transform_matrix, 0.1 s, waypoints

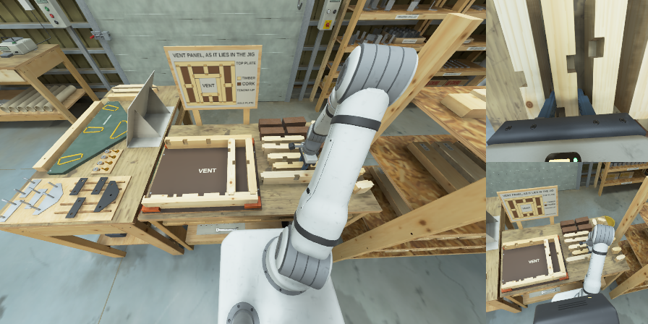R 484 -173 49, 0 0 -100, 100 1 0, 37. Base. Head -2 52. Camera -1 147 718, 62 -2 -79, -4 -100 0
matrix: -0.007 1.000 0.000 0.484 1.000 0.007 -0.001 -0.173 -0.001 0.000 -1.000 0.049; gripper: 0.037
base: 0.000 0.000 0.000
head: -0.037 0.907

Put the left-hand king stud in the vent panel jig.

matrix: -0.008 1.000 0.002 0.484 1.000 0.008 -0.002 -0.173 -0.002 0.002 -1.000 0.119; gripper: 0.026
head: -0.036 0.905
